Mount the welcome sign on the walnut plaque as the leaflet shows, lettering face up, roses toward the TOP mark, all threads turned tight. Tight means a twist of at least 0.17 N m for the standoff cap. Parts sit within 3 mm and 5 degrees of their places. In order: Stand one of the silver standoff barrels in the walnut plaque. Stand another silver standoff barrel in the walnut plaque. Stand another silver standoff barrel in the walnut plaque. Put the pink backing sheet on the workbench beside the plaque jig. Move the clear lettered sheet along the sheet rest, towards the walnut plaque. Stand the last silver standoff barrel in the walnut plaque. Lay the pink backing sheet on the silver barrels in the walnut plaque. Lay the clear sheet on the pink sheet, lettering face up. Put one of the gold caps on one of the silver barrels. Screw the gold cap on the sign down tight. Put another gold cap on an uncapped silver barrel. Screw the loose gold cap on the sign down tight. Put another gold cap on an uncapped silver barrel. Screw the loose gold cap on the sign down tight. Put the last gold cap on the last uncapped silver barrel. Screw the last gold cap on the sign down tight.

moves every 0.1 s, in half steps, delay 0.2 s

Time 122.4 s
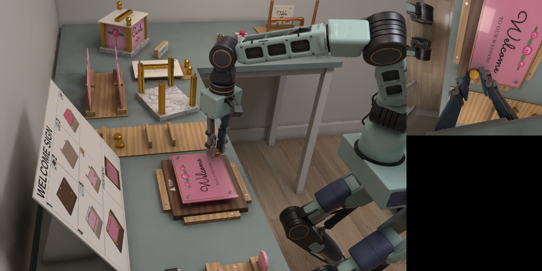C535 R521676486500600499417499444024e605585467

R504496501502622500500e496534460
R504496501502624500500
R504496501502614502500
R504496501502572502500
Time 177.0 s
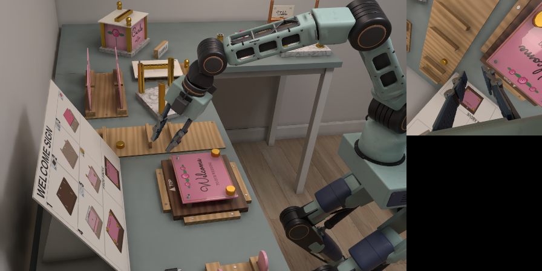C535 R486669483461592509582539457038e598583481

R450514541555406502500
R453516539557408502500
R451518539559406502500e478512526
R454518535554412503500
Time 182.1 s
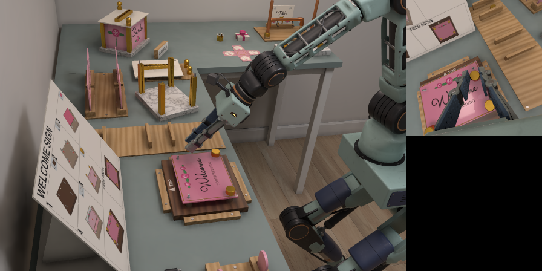C535 R506668482439579500499500600024e621567499

R482506498
R466512495
R462514496
R468512497
R480514498
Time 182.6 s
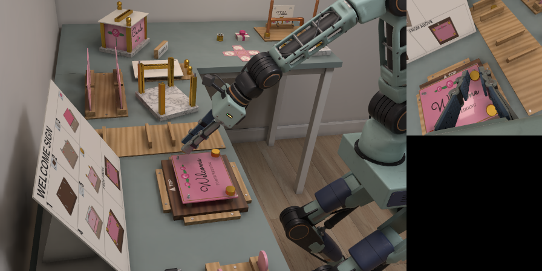C535 R502670481439579500500500600024e618569498

R492516498
R500514500
R502512500
hold
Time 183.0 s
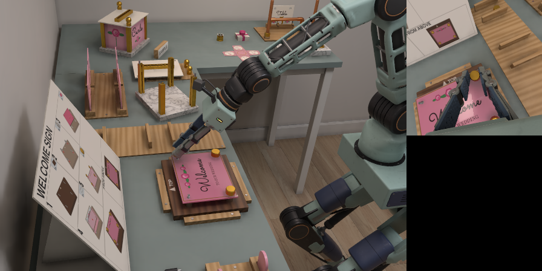C535 R497673481439579500499500600024e613571497

R500502500
hold
hold
R500502500500500500511
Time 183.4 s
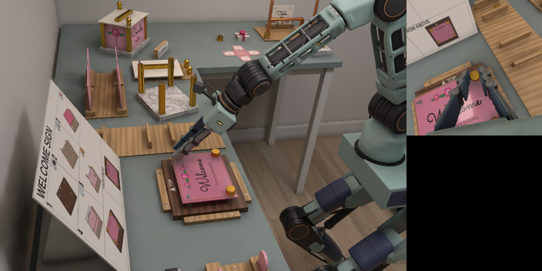C535 R497674480438579500499500600024e612571496

hold
hold
R500500500
R498500502500502490500
R498502502500502473500
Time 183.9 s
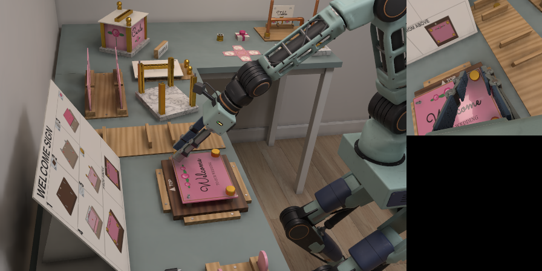C535 R497674481439579500499500600035e612571496

R496504501499504459500e447524517
R496506501500504453500
R497504497499504449500
R498504500499504449500
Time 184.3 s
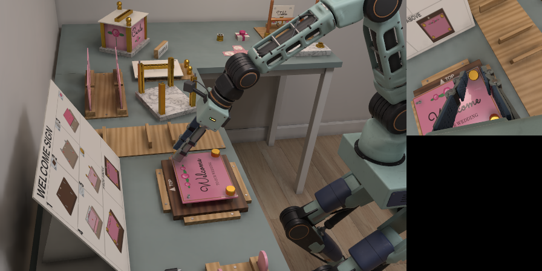C535 R497675481453588501501500600035e606574499

R498504500499504455500
R498502500500504461500
R500500502500502473500
hold
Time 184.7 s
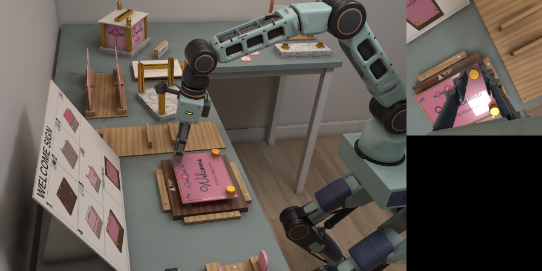C535 R496675480488599500504500600035e588587499

hold
hold
hold
R500500500500500500478
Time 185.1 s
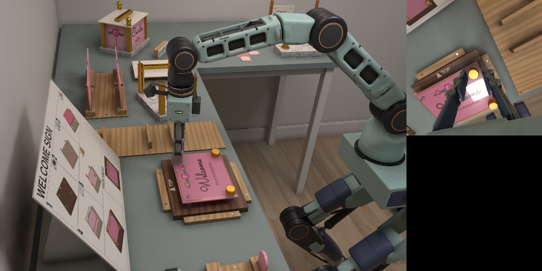C535 R496675480500600500504500600035e581594499

hold
hold
hold
hold
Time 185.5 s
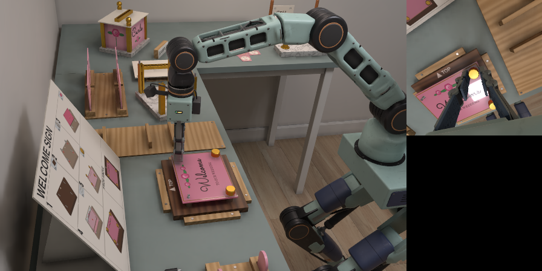C535 R496675480500600500504500600024e581594499

hold
R500500502500528500500
R500500502500574500500
R500500502502608500500
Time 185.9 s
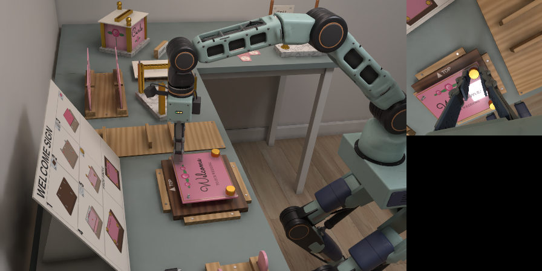C535 R496675480500600500504500600023e581594499

R501500504502620500500
R501500504502622500500
R501500504502622500500
R503500507502622500500e506502473
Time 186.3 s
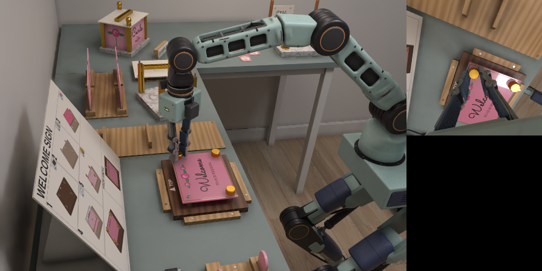C535 R496676480500600499575500566023e581594496

R503498507502620500500
R505498507502620498500
R505498507502622498500
R505498505502622498500
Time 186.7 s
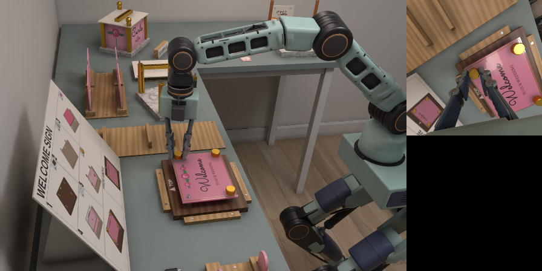C535 R496676480499600499600500493023e583594491

R507498506502624498500
R507498506502620500500
R507498506502622500500
R507498504500622498500e502510472
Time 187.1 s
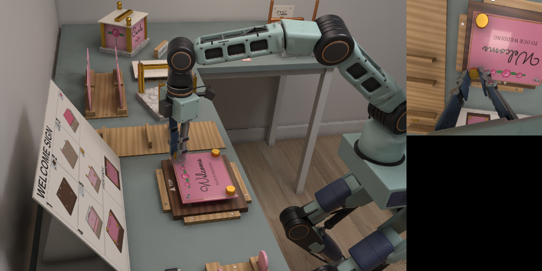C535 R495676480499600499547500412023e583595486

R507498504500624498500
R508498502500622498500
R508498502500622498500
R508498502500622498500
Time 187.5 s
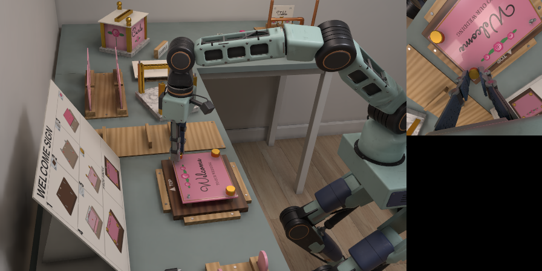C535 R495676480499600499461499408023e583596481

R508498500500624500500
R506498499502622500500
R506498499500622500500e500516471
R506498499500622500500
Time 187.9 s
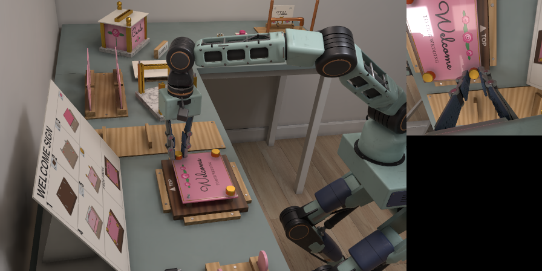C535 R496676481499600500403499474023e584598477

R504496499500622500500
R504496499502596500500
R504496499502546500500
R504496499500514500500
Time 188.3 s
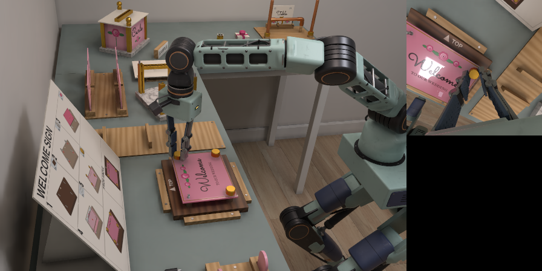C535 R496676481500600500418500558023e583602472

hold
hold
R504496501500500500510
R504496501500500500508
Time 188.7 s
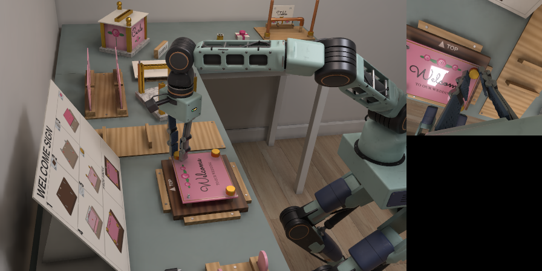C535 R496676481500600500426500567023e583602471

R500498498
hold
R500500500500474500500
R500500500500426498500
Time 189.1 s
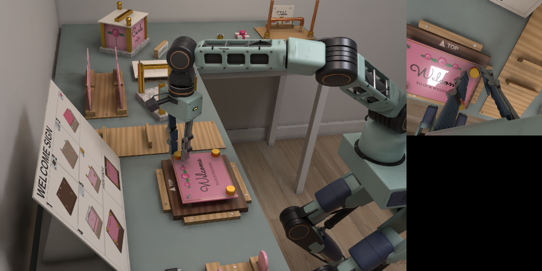C535 R496675481500600500426500567031e584602471

R500500500500390498500
R500500500500380498500
R500500500500380500500e501488516
R500500500498382500500
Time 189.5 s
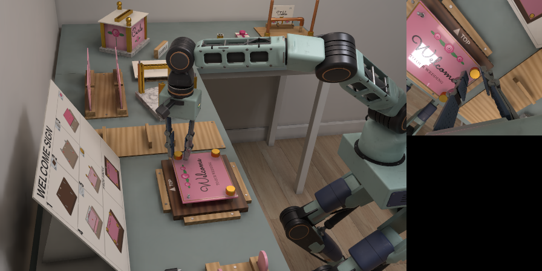C535 R496676481500600500401500514031e584601474

R500500500498382498500
R500498500500382498500
R500500500500380498500
R500500500500380498500
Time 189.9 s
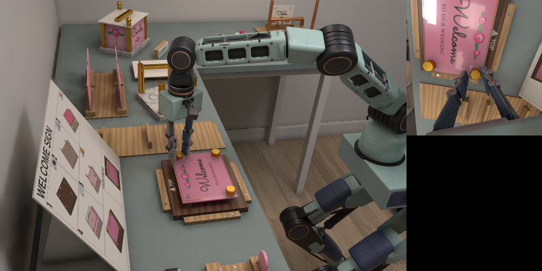C535 R496675481500600500427500432031e584598478

R500500500498382500500e499492516
R500500500498382500500
R500502500500380498500
R500500500500378498500
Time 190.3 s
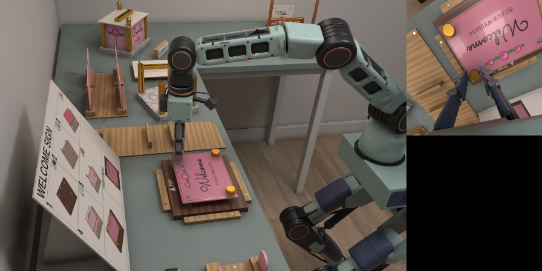C535 R496675480500600500508500400031e584596483

R500500500500380500500
R500498502500380500500
R500500500500382498500
R500502500500380498500
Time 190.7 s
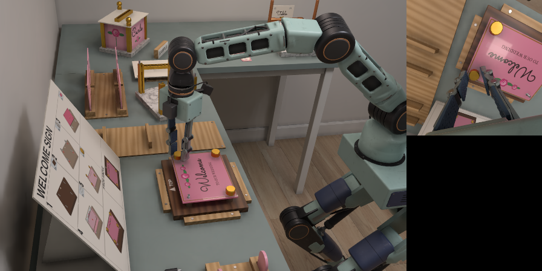C535 R496675481500600500583500445031e583594487

R500500500498380498500e497498516
R500500500498382498500
R500500500500378500500
R500500500500380500500
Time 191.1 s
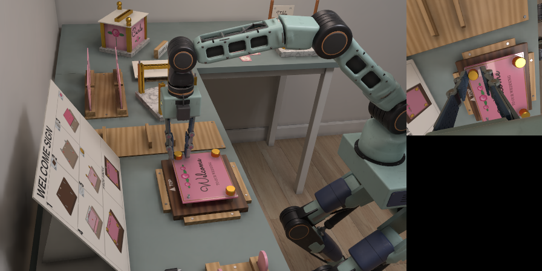C535 R496675481500600500598500519031e582594492

R500500500500380500500
R498502500500380498500
R500500500500406498481
R500500500498454500500
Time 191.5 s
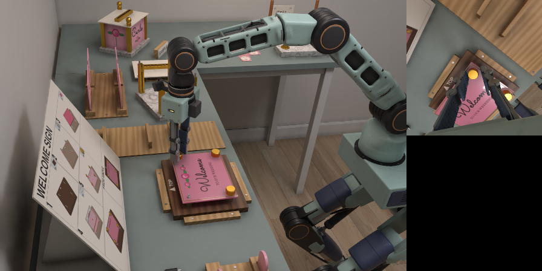C535 R496676481500600500535500594031e582593497

hold
R500498502500500500500
hold
hold
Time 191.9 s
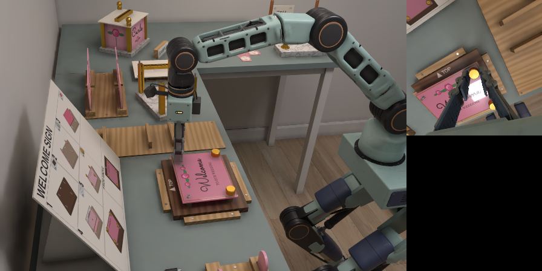C535 R496676480500600500504500600024e581593499

R500498502500528500500
R500498502502576500500
R500498502502610500500
R501498504502618502500
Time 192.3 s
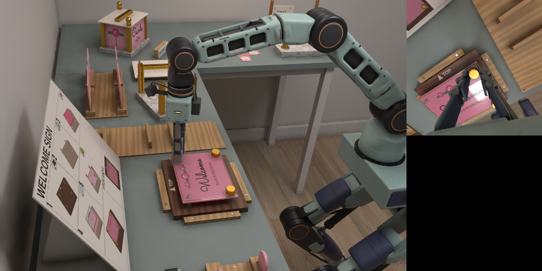C535 R496676480500600500520500598024e581594499

R501498504502622500500e506500471
R501498504502624500500
R503498505502624500500
R503498507502624500500
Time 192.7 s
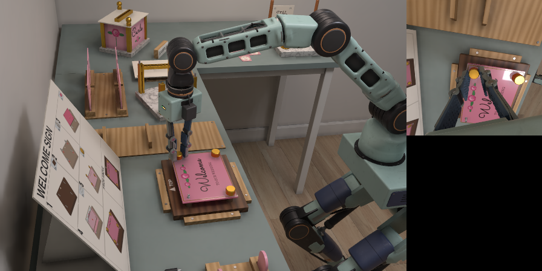C535 R496676480500600499588500548024e582594494

R505498507502624500500
R505498507502622500500
R505498505502622498500
R507498506502624498500
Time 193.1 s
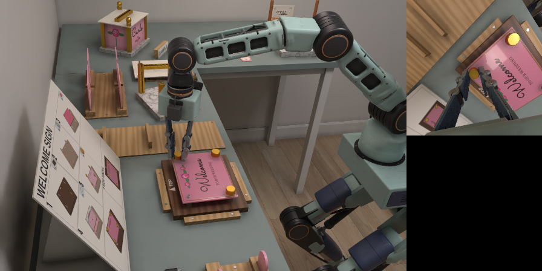C535 R496676480499600499592500461024e583594490

R507498506502622498500
R507498506500622498500e504510472
R507496504500622498500
R507496504502624498500
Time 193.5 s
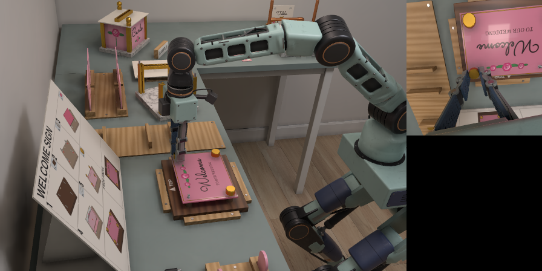C535 R495676480499600499527499404024e583595485

R508498502502624498500
R508498502502622498500
R508498502502620500500
R506498501500622500500
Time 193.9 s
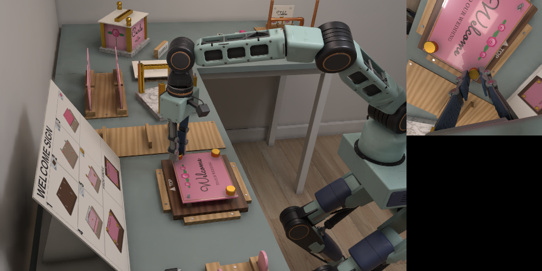C535 R495676480499600499441499419024e583597480

R506498499500624500500
R506498499500622500500e500516473
R506496499500622500500
R504496499500622500500
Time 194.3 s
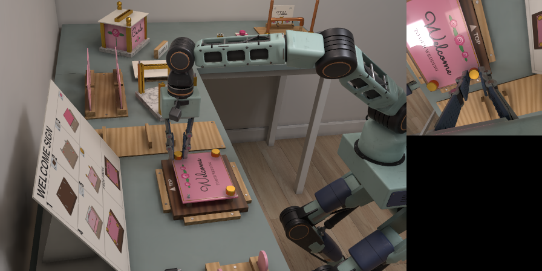C535 R496676481499600500400499496024e584599476

R504496499502596500500
R504496499502548500500
hold
R504496501
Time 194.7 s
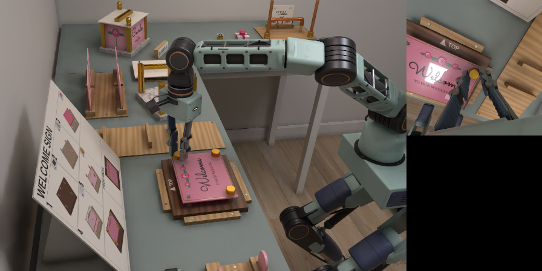C535 R496676480500600500424500565024e584602472

hold
R504496501500500498510
R504496501500500498508
R500498498
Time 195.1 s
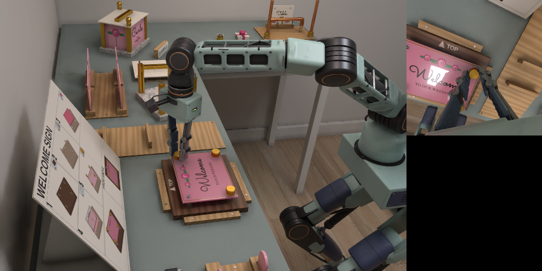C535 R496676481500600500425500567024e584602471

hold
R500500498500474500500
R500500500500426500500
R500500500500392500500e501488513
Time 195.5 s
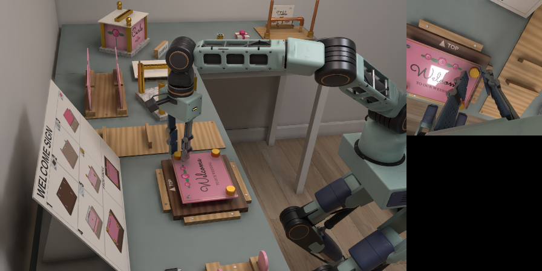C535 R496675480500600500424500565032e583602472

R500500502500382498500
R500500500500382498500
R500500500498380498500
R500500500498378498500
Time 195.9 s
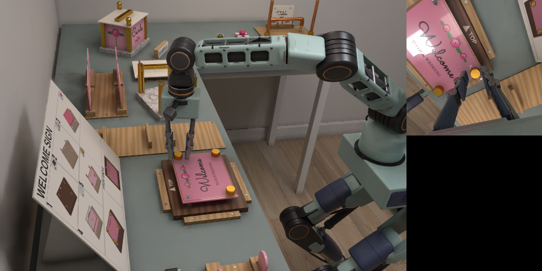C535 R496675481500600501400500493032e584600474

R500500500498380500500
R500500500500380500500e501490516
R500500500500380498500
R500500500500380498500
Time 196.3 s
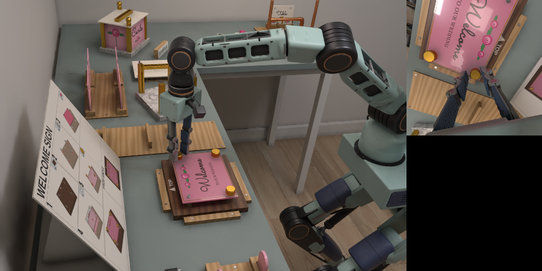C535 R496675481500600500444500417032e584597480

R500500502498378498500
R500500500498378498500
R498500500500380500500
R500500500500382500500e501492515
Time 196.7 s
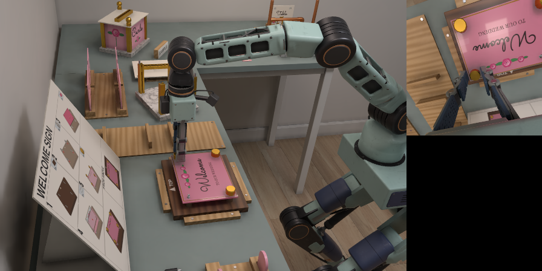C535 R496675481500600500519500402032e583596484

R500500500500382498500
R500502498500380498500
R500500500498380498500
R502500500498380498500
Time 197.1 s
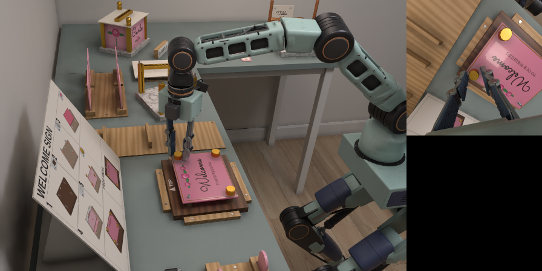C535 R496675480500600500593500464032e583594488

R500500502500380500500
R500500500500380500500
R500500500498380500500e497500516
R500500500498382498500
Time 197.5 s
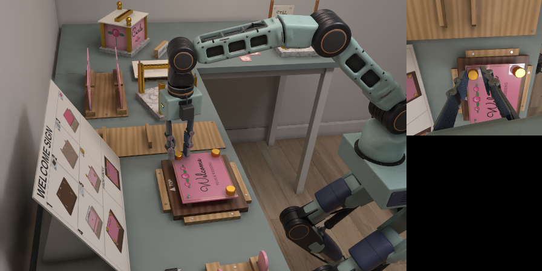C535 R496675481500600500586500552032e582594494

R500500500500378500500
R500500500500406500481
R500500500500454500500
hold
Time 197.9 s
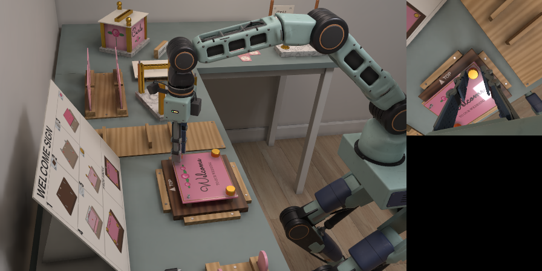C535 R496676481500600500515500599032e581594498

hold
hold
hold
R500500502500528500500
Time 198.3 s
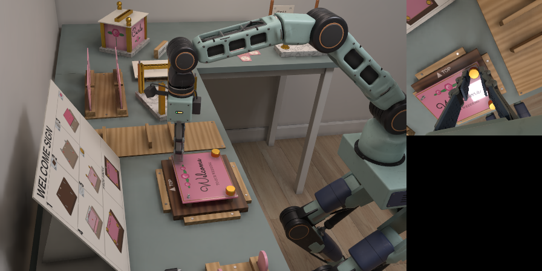C535 R496675480500600500504500600024e581594499

R500500502500576500500
R500500502500610500500
R499500504502620500500
R501500504502624500500
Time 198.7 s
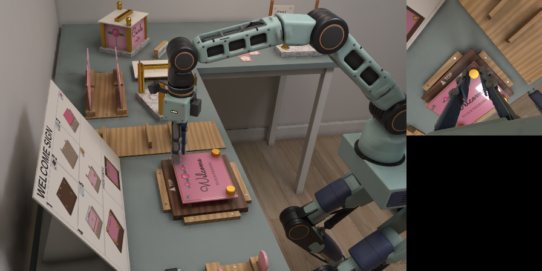C535 R496675480500600500538500592024e581594497

R501500506502624500500
R503500507502624500500
R503498507502624500500e506500471
R505498507502624500500
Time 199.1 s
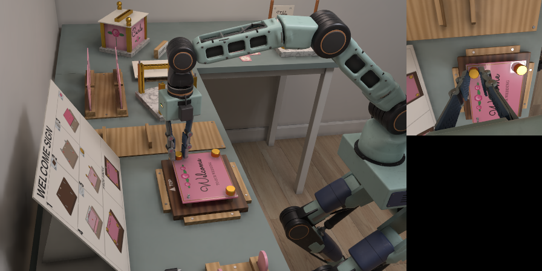C535 R496676480500600499596500528024e582594493

R505498507502624498500
R505498505502624498500
R507498506502624498500
R507498506502622500500
